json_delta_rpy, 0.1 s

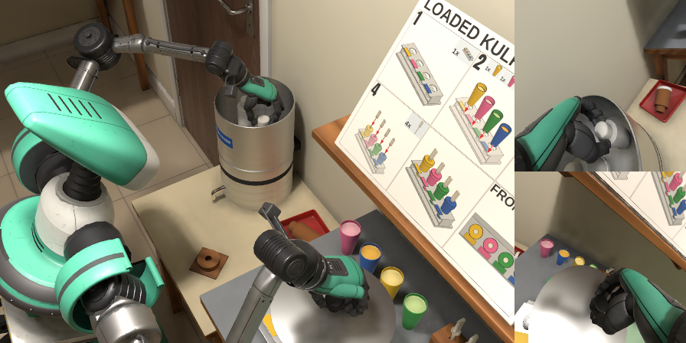R 456 -461 1023, 0 0 -100, 99 -16 0, 25, tips 14 26 124, 21 66 125, 4 67 125, -12 61 122, -28 63 109. L 634 132 892, -2 0 -100, -94 34 2, 30, tips 15 -24 124, 23 -70 125, 5 -69 124, -10 -43 56, -22 -42 50. Base. Camera 113 -866 1887, 31 61 -73, 88 -47 -2

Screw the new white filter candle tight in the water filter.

{"right": {"grip": 0.10}, "left": {"position": {"x": -0.6, "y": 0.7, "z": 0.2}, "rotation": {"roll": 0.0, "pitch": -0.1, "yaw": 10.5}}}
